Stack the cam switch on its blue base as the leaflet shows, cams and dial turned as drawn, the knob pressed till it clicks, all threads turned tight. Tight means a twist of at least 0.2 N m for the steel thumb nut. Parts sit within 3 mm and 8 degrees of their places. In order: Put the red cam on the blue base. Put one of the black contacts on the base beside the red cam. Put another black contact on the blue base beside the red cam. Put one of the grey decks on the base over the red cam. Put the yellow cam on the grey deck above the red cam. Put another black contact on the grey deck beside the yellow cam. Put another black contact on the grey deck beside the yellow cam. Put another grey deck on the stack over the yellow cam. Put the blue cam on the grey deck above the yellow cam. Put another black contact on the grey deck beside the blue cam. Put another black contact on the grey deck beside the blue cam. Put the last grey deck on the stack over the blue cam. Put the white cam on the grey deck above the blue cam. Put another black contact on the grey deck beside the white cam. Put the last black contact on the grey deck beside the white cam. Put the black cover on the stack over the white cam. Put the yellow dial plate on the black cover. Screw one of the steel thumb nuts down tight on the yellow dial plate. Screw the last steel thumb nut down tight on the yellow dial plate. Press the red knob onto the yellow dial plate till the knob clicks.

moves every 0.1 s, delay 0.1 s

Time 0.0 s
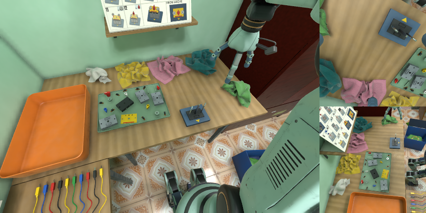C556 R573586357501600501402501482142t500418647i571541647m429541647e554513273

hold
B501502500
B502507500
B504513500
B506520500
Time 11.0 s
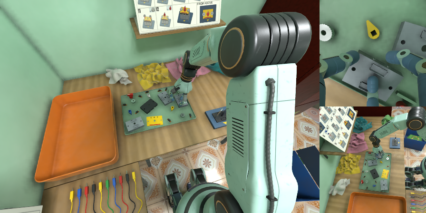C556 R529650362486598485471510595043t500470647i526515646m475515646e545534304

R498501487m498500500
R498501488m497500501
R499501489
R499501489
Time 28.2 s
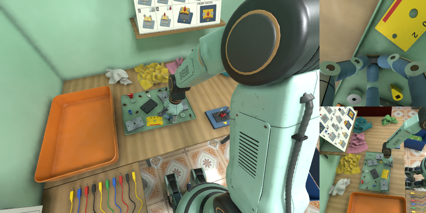C556 R516654335493600494478504597008t500485647i513509647m495503646e538523289

hold
Ri498497499
R500499500i496496498m501499499
R500491500t500503499
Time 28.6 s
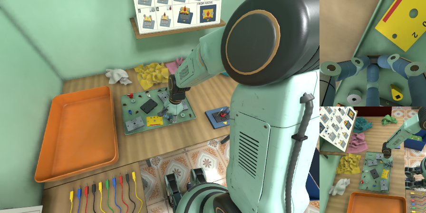C556 R516654335493600494478504597008t500486647i514509647m495503646e538523289

R501482499500501500500
R506478492500506499500
R514478481501512499500i497496498
R524482468502522499500m501500500
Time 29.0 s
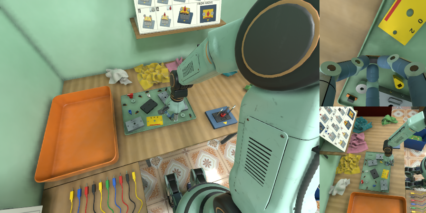C556 R518646332493600495484504599007t500486647i513509647m496502645e540519283

R533486458502531499500
R543489458502538499500
R551491466502542499500
R557493483502546500500
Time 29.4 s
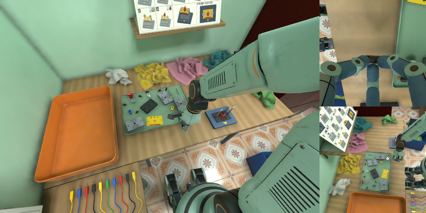C556 R534640316493600502533500594006t500486647i513509647m497502645e548510265

R562495499502548501500
R564497510502548502500
R564499514502547503500
R564499516503547504500
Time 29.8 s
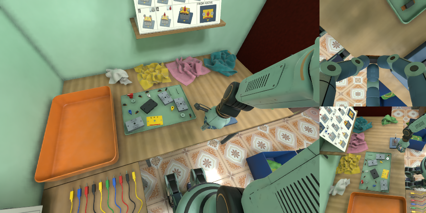C556 R561638316493599511587501549006t500486647i513509647m497502645e551508256

R562499516503545504500
R555502515502540504500
R543506515502531504500
R525513514502519502500
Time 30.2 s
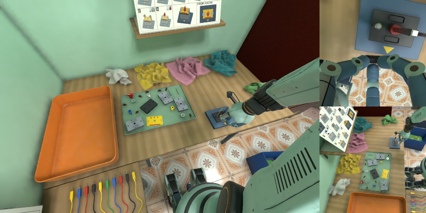C556 R586638322494598518599508488006t500486647i513509647m497502645e556510265

R510518511501508500500
R502513507
hold
hold
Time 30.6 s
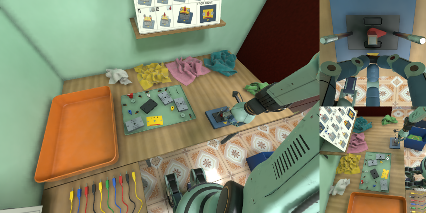C556 R590644326495598520597510477006t500486647i513509647m497502645e561513272

hold
R499504506502497500500
R497509511503494500500
R498510509503495499500
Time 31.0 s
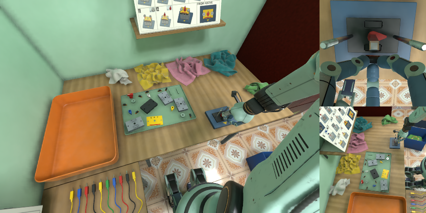C556 R590645328495597522597510480006t500486647i513509647m497502645e562514273

R499508505502497499500i498495498
R499507502
R499506501
R500504500
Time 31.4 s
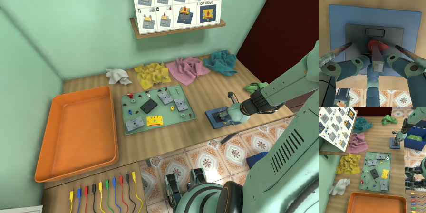C556 R589649330495597523598509484006t500486647i513508647m497502645e563516277

hold
hold
Ri498497499
Rt500501500i499499500
Rt500499500i501500500m499501500
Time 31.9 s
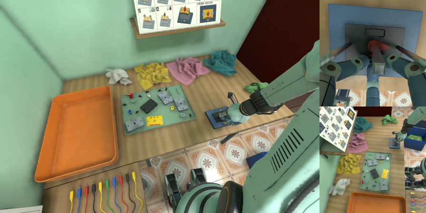C556 R589649330495597524598509484006t500485647i513508646m497502645e564516278

Rt500496500i503501500m497502500
Rt500495500i505502500m495503500
Rt500493499i508504500m488507501
Rt500497499i504502500m488506501
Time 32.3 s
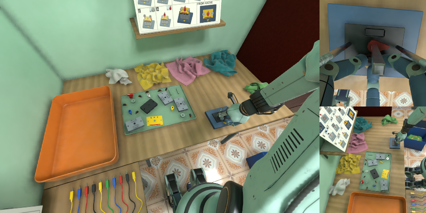C556 R589649330495597524598509484013t500482647i516509647m494504645e564516278

Ri500499500
R500499500i498499500m495502501
R501490497
R502481493m499501501
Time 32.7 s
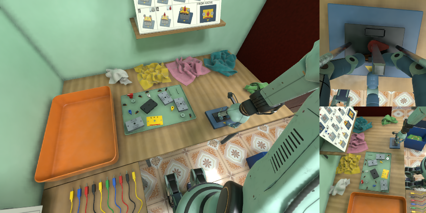C556 R589649330495597524598509484025t500479646i519511647m483509646e564516278

R503478490
R503480490500500501500
R501488494
R501496498
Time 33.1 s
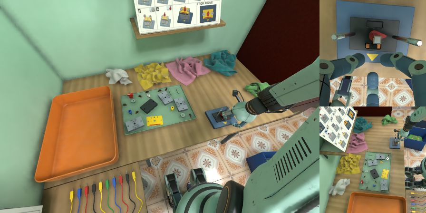C556 R590640326494597524598510484026t500479646i518511646m482510647e560512270

hold
R500500500
R499498500
R498490500500499499500
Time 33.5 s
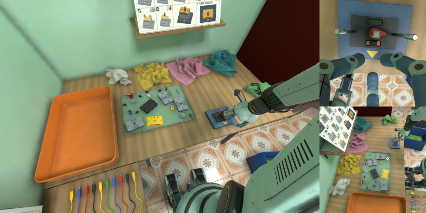C556 R591639326494597524598510484026t500479646i518511646m482510647e559512268

R496479501500496499500
R488467503500490498500
R479462504499483496500
R463471506499471493500
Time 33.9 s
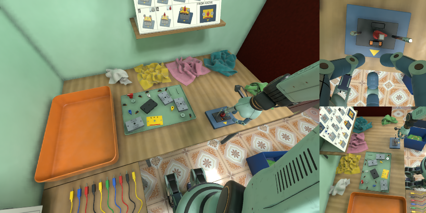C556 R588630326494597523599508492026t500479646i518511646m482510647e555509261

R450484510498460490500
R443494511498454490500
R441499511498452491500
R440500511497451491500
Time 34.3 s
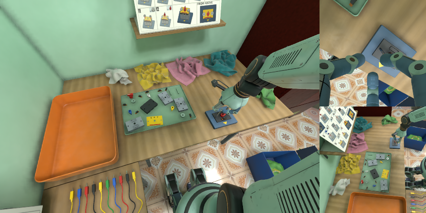C556 R568622330497598518589495545026t500479646i518511646m482510647e550507253

R439501512497450492500
R439501512497451494500
R439501511496451494500
R440501511496451495500
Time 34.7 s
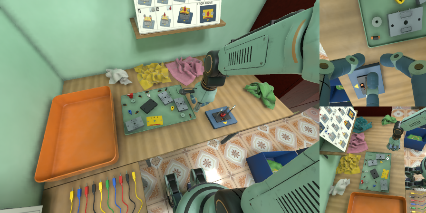C556 R542621335500599512534489593026t500479646i518511646m482510647e550508258

R439501511495451496500
R439501511495451497500
R439502512495450497500
R439502512494449498500
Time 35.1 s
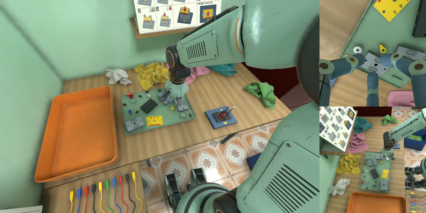C556 R515621340502600506461496592026t500479646i518511646m482510647e543512269

R440502511494451499500
R440502511494452500500
R440505511494451500500
R447518510494457501500
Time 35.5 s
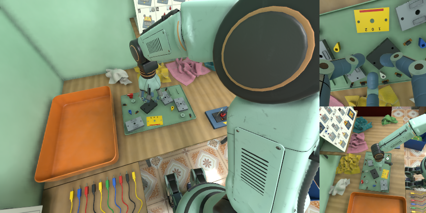C556 R488622345504600499408505539026t500479646i518511646m482510647e530521282

R454532508495462502500
R468543506497474502500
R482547503498485501500
R492539501499493501500
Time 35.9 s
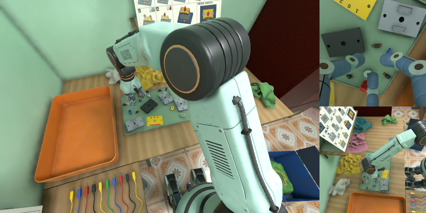C556 R469634348506600494401505484026t500479646i518511646m482510647e516534293

R497527501500497501500
R500514500
hold
hold
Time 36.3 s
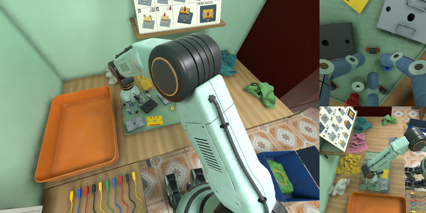C556 R466646348506600493403505477026t500479646i518511646m482510647e512540297

hold
R500508500
R500516500501501500500
R500518500
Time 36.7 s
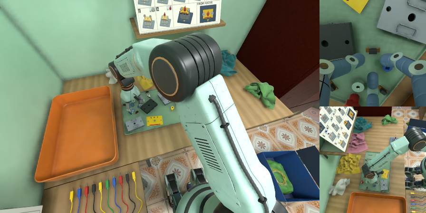C556 R466648348506600493403504477026t500479646i518511646m482510647e512541297

R500514500
R500508500
hold
hold
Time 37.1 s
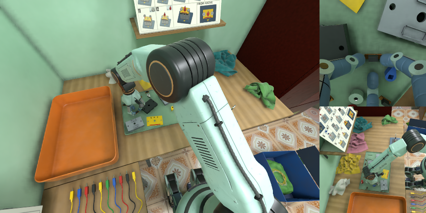C556 R466654348506600494403505478026t500479646i518511646m482510647e510543298

Rt500505500i496497500m505497500
R500500500
Rt500505500i496497500m505497500
Rt500505500i496497500m505497500
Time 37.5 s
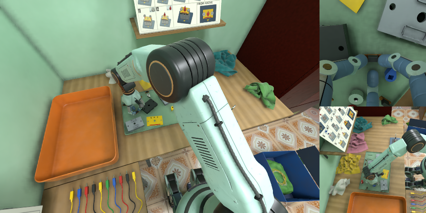C556 R466654348506600494403505478017t500483646i515508647m486508647e510543298

Rt500501500i499500500m505497500
Rt500499500m505497500
Ri500500499m505497499
Rm505497500
